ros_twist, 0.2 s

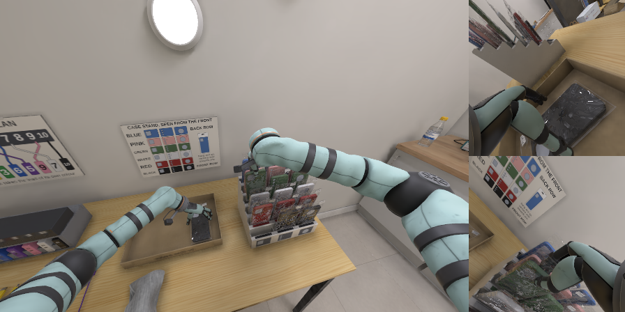R 536 -15 312, 10 -10 -99, 97 24 7, 6, tips 12 26 105, 21 44 106, 5 46 105. L 501 214 35, 0 -3 -100, -36 93 -2, 81, tips 13 11 103, 18 -88 105, 4 -89 105. Base. Head 6 32. Camera 110 10 674, 82 9 -57, 11 -99 0

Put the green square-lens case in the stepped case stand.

right_twist: {linear: {x: 0.024, y: 0.006, z: -0.041}, angular: {x: 0.00, y: 0.01, z: -0.19}}
right_gripper: {position: 0.000}
right_thumb: {thumb_x: 0.000, thumb_y: 0.000, thumb_z: 0.000}
right_index: {index_x: 0.000, index_y: 0.000, index_z: 0.000}
right_middle: {middle_x: 0.000, middle_y: 0.000, middle_z: 0.000}
left_twist: {linear: {x: 0.001, y: -0.003, z: -0.026}, angular: {x: 0.00, y: 0.00, z: 0.00}}
left_gripper: {position: 0.081}
left_thumb: {thumb_x: 0.000, thumb_y: 0.000, thumb_z: 0.000}
left_index: {index_x: 0.000, index_y: 0.000, index_z: 0.000}
left_middle: {middle_x: 0.000, middle_y: 0.000, middle_z: 0.000}
cmd_vel: {linear: {x: 0.000, y: 0.000}, angular: {z: 0.00}}
head: {pan: 0.00, tilt: 0.00}
